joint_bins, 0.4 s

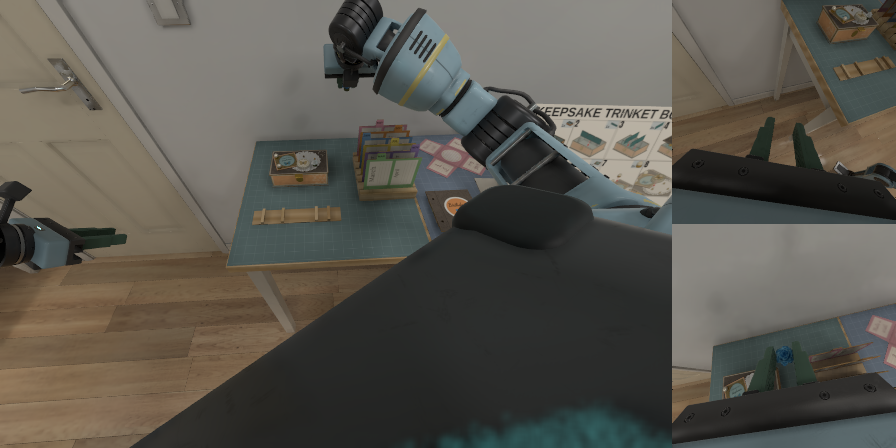R joints 95 46 -51 83 -145 88 54, 684 -435 268, 59 -38 -71, -53 -85 1, 23. L joints 93 40 -72 75 -82 53 -37, 660 184 119, 34 -60 -73, -87 -49 0, 27. Torso joints 435. Base. Head -34 53. Camera 160 -42 535, 50 -34 -80, -56 -83 0

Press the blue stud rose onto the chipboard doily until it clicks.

107 110 116 120 109 111 150 0 128 128 128 128 128 128 128 62 128 128 128 128 128 128
